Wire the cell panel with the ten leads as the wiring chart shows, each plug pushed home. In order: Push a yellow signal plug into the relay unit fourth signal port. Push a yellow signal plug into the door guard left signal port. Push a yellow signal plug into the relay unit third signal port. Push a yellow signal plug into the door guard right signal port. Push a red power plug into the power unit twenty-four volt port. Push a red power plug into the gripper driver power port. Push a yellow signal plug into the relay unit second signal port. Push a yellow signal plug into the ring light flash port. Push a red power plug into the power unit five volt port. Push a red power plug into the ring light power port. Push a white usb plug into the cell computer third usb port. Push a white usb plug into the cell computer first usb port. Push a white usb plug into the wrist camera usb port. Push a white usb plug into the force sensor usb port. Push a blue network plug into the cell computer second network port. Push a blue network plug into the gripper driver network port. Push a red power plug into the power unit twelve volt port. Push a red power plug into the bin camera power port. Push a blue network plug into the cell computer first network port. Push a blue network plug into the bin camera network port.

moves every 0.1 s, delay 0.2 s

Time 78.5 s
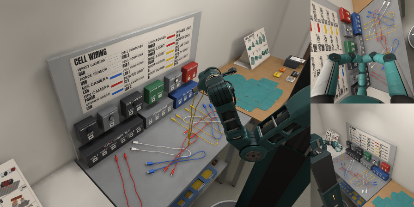C538 R551629441499571571492570429000t500493637i507504638m493504637e588655382

hold
hold
hold
hold
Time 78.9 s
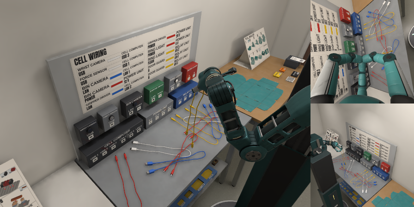C538 R551629441499571571492570429000t500493637i507504638m493504637e588655382

hold
hold
hold
hold
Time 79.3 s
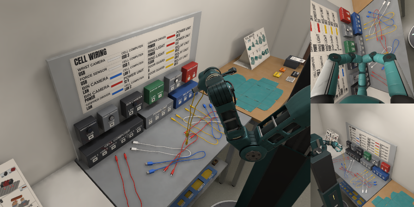C538 R551629441499571571492570429000t500493637i507504638m493504637e588655382

hold
hold
hold
hold
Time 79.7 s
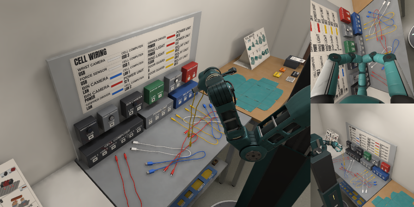C538 R551629441499571571492570429000t500493637i507504638m493504637e588655382

hold
hold
hold
hold
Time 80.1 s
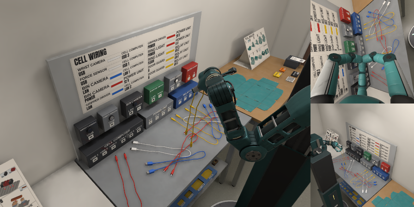C538 R551629441499571571492570429000t500493637i507504638m493504637e588655382

hold
hold
hold
hold
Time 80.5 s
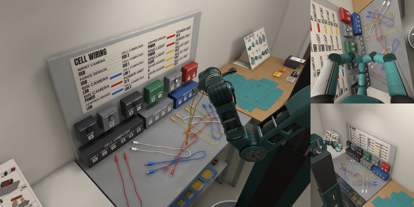C538 R551629441499571571492570429000t500493637i507504638m493504637e588655382

hold
hold
hold
hold
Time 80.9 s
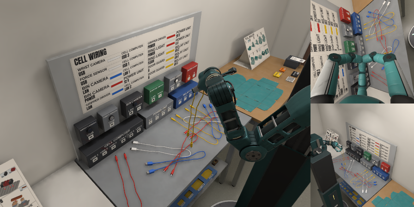C538 R551629441499571571492570429000t500493637i507504638m493504637e588655382

hold
hold
hold
hold
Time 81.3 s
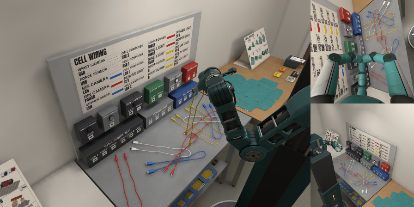C538 R551629441499571571492570429000t500493637i507504638m493504637e588655382

hold
hold
hold
hold
